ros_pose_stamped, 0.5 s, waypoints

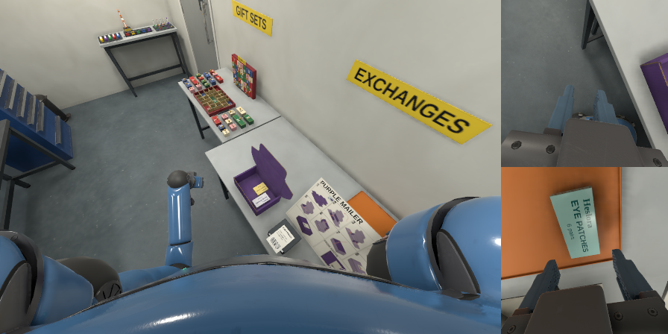R 191 -709 75, -8 18 -98, -89 -45 0, 75. L 507 230 182, 41 -4 -91, -9 -100 0, 30. Base. Camera 100 -6 927, 55 -4 -84, -7 -100 0
right_pose: {position: {x: 0.1912, y: -0.7090, z: 0.0753}, orientation: {x: -0.848, y: 0.521, z: 0.083, w: 0.054}}
right_gripper: {position: 0.0755}
left_pose: {position: {x: 0.5074, y: 0.2300, z: 0.1821}, orientation: {x: 0.976, y: -0.044, z: 0.212, w: 0.008}}
left_gripper: {position: 0.0299}
base: {forward: 0.0000, left: 0.0000, turn_left: 0.000}

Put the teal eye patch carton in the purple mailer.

right_pose: {position: {x: 0.1927, y: -0.7062, z: 0.0211}, orientation: {x: -0.853, y: 0.520, z: 0.043, w: 0.026}}
right_gripper: {position: 0.0725}
left_pose: {position: {x: 0.5073, y: 0.2304, z: 0.1818}, orientation: {x: 0.976, y: -0.044, z: 0.213, w: 0.008}}
base: {forward: 0.0001, left: 0.0001, turn_left: 0.000}
